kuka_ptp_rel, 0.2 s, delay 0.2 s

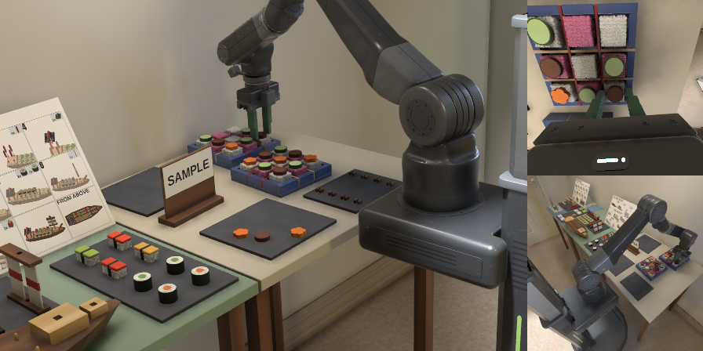R joints 9 64 57 0 60 -9, 691 -171 57, 0 0 -100, 0 -100 0, 38. Torso joints 491. Base. Camera -763 1358 800, 64 -67 -38, -74 -67 -6

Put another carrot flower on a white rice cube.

PTP_REL {A1 -1.19, A2 -3.16, A3 4.17, A4 0.12, A5 -1.39, A6 1.63}
